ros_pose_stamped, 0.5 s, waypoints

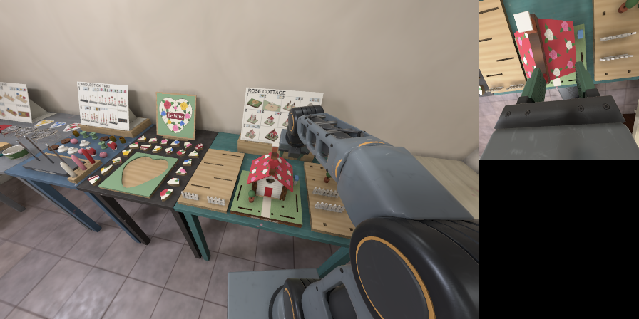R 467 -37 270, 43 -11 -89, -25 -97 0, 52. Base. Camera 24 163 630, 75 -3 -66, -4 -100 0
pose: {position: {x: 0.4667, y: -0.0367, z: 0.2700}, orientation: {x: 0.965, y: -0.124, z: 0.229, w: 0.028}}
gripper: {position: 0.0520}
base: {forward: 0.0000, left: 0.0000, turn_left: 0.000}

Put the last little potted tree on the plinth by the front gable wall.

pose: {position: {x: 0.5080, y: -0.2262, z: 0.2478}, orientation: {x: 0.965, y: -0.128, z: 0.229, w: 0.029}}
base: {forward: -0.0003, left: 0.0000, turn_left: 0.000}
